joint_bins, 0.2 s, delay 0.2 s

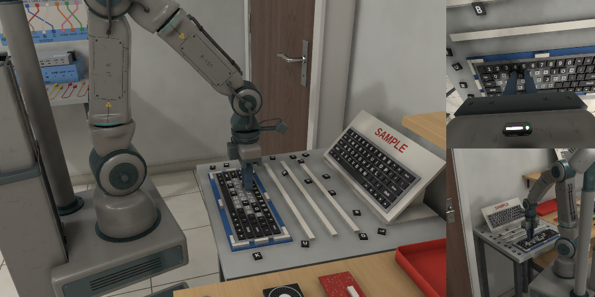R joints -2 2 -20 138 1 40 -4, 354 -93 29, 1 0 -100, -26 -97 0, 16. Torso joints 346. Base. Camera -25 -799 518, 37 82 -44, 90 -43 -5

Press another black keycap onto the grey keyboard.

128 128 128 128 128 128 128 71 128 128 128 128
